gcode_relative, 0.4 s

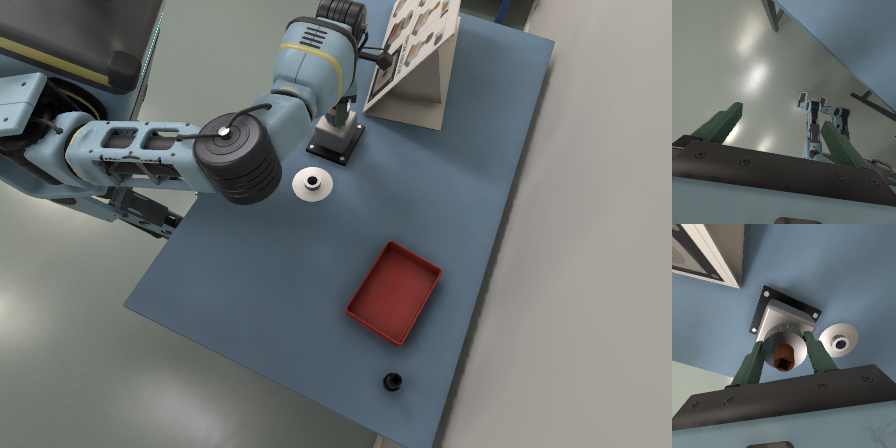R 521 -31 956, -1 0 -100, 24 -97 0, 54. L 302 384 1082, 0 0 -100, 0 -100 0, 110. Base. Camera 526 -622 1616, 0 44 -90, 100 3 2

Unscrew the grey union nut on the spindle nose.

T1 G91 G1 X0.3 Y-0.3 Z0.2 A0.1 B-0.4 C47.8 S43.6
